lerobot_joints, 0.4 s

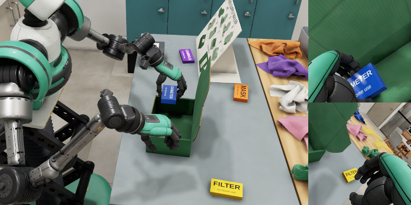R joints 20 49 17 122 71 -85 -8, 473 -306 1024, 18 10 -98, 85 49 20, 26, tips 15 27 124, 21 67 125, 5 68 125, -12 68 122, -27 70 109. L joints 49 29 -44 121 25 -100 49, 488 70 927, 0 -1 -100, -100 7 0, 50, tips 15 -12 124, 21 -77 125, 4 -77 126, -13 -77 121, -28 -75 109. Torso joints 234. Base. Camera 498 -1047 1719, -5 80 -60, 100 8 2
{"right_j1.pos": 20.0, "right_j2.pos": 49.3, "right_j3.pos": 16.5, "right_j4.pos": 122.0, "right_j5.pos": 71.4, "right_j6.pos": -85.4, "right_j7.pos": -7.8, "right_grip.pos": 27, "right_thumb_x.pos": 15.0, "right_thumb_y.pos": 26.7, "right_thumb_z.pos": 124.2, "right_index_x.pos": 21.2, "right_index_y.pos": 67.3, "right_index_z.pos": 125.1, "right_middle_x.pos": 4.5, "right_middle_y.pos": 67.5, "right_middle_z.pos": 125.4, "right_ring_x.pos": -12.5, "right_ring_y.pos": 68.1, "right_ring_z.pos": 121.5, "right_little_x.pos": -27.3, "right_little_y.pos": 69.6, "right_little_z.pos": 109.2, "left_j1.pos": 48.7, "left_j2.pos": 28.7, "left_j3.pos": -44.2, "left_j4.pos": 120.5, "left_j5.pos": 25.4, "left_j6.pos": -99.6, "left_j7.pos": 49.4, "left_grip.pos": 52, "left_thumb_x.pos": 15.1, "left_thumb_y.pos": -11.5, "left_thumb_z.pos": 124.4, "left_index_x.pos": 20.6, "left_index_y.pos": -77.0, "left_index_z.pos": 125.0, "left_middle_x.pos": 4.1, "left_middle_y.pos": -76.8, "left_middle_z.pos": 125.6, "left_ring_x.pos": -12.6, "left_ring_y.pos": -76.9, "left_ring_z.pos": 121.4, "left_little_x.pos": -27.6, "left_little_y.pos": -74.6, "left_little_z.pos": 109.4, "t1.pos": 234.4, "forward.pos": 0.0, "left.pos": 0.0, "turn_left.pos": 0.0}

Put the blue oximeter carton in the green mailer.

{"right_j1.pos": 20.1, "right_j2.pos": 49.3, "right_j3.pos": 16.5, "right_j4.pos": 122.2, "right_j5.pos": 71.4, "right_j6.pos": -85.4, "right_j7.pos": -7.7, "right_grip.pos": 26, "right_thumb_x.pos": 14.5, "right_thumb_y.pos": 26.6, "right_thumb_z.pos": 123.8, "right_index_x.pos": 21.4, "right_index_y.pos": 66.6, "right_index_z.pos": 125.8, "right_middle_x.pos": 4.5, "right_middle_y.pos": 68.2, "right_middle_z.pos": 125.4, "right_ring_x.pos": -12.5, "right_ring_y.pos": 68.0, "right_ring_z.pos": 121.5, "right_little_x.pos": -27.3, "right_little_y.pos": 70.1, "right_little_z.pos": 109.1, "left_j1.pos": 54.0, "left_j2.pos": 16.4, "left_j3.pos": -50.7, "left_j4.pos": 110.7, "left_j5.pos": 19.7, "left_j6.pos": -100.9, "left_j7.pos": 52.3, "left_grip.pos": 37, "left_thumb_x.pos": 15.1, "left_thumb_y.pos": -27.6, "left_thumb_z.pos": 122.4, "left_index_x.pos": 20.3, "left_index_y.pos": -69.1, "left_index_z.pos": 123.7, "left_middle_x.pos": 4.3, "left_middle_y.pos": -70.7, "left_middle_z.pos": 124.4, "left_ring_x.pos": -12.6, "left_ring_y.pos": -75.6, "left_ring_z.pos": 121.3, "left_little_x.pos": -27.6, "left_little_y.pos": -74.8, "left_little_z.pos": 109.4, "t1.pos": 234.4, "forward.pos": 0.0, "left.pos": 0.0, "turn_left.pos": 0.0}
